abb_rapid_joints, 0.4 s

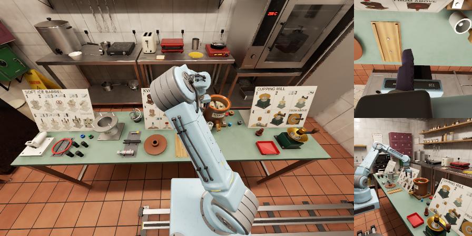R joints -48 43 -62 104 25 71 -66, 548 69 204, 0 1 -100, 27 -96 -1, 72. Torso joints 537. Base. Head 0 49. Camera 18 185 722, 66 0 -75, 0 -100 0
MoveAbsJ [-48.2,43.3,-61.7,104.1,24.6,71.3,-66.1], vmax, fine, tool0;
g_MoveTo 71.8;
Set_torso [537.3];
Set_base [0.0,0.0,0.0];
Set_head [0.1,48.8];

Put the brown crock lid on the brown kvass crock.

MoveAbsJ [-60.9,45.2,-61.9,111.2,31.9,65.5,-55.6], vmax, fine, tool0;
Set_base [0.0,-0.1,0.0];
